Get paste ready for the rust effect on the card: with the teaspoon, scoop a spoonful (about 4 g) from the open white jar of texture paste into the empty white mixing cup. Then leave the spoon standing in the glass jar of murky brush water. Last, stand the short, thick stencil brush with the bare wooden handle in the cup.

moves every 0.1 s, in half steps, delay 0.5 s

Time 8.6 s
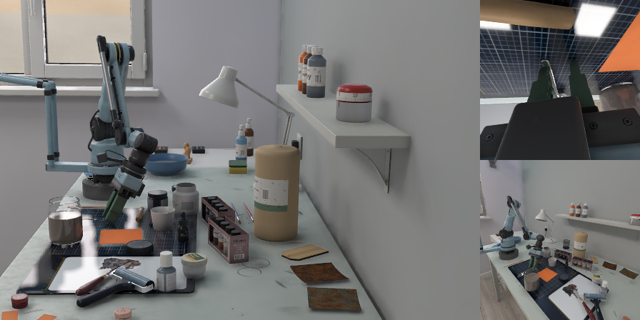C513 R416638661457588482538500408026

hold
hold
R498504501500502500500
R500508503500504500474
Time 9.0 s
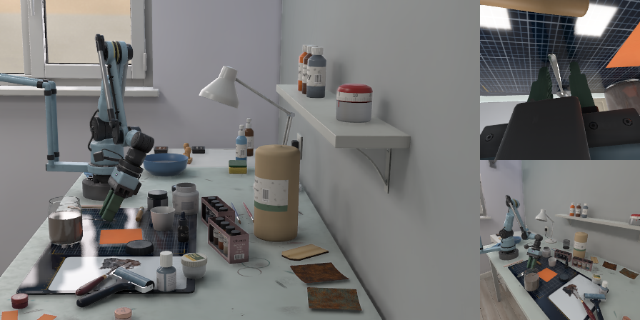C513 R413637663457588482538500408026

R500508503
hold
hold
hold
hold
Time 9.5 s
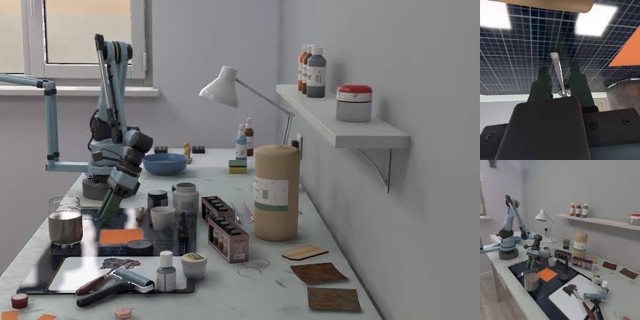C513 R412638663457588482537500407026

hold
hold
R499494498
R500486500
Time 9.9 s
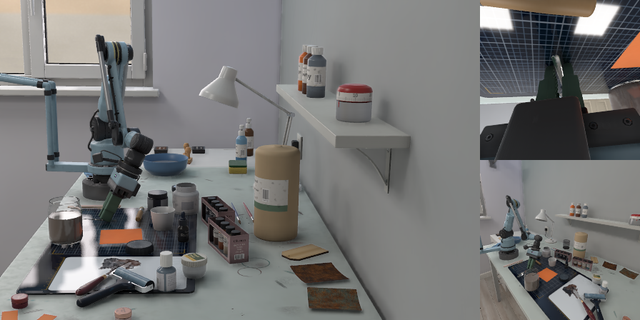C513 R412638664456588483537500407008

R505466503502504496500
R515444506504508489500
R531424513507516477500
R547416521509524467500
R565416527510528461500
R577422528510530458500
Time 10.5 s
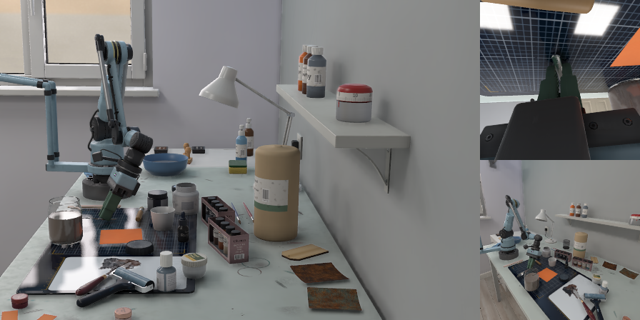C513 R413637664457588483536500407008

R583432531507528458500
R583442531504526461500
R586450531501524463500
R588454530501526463500
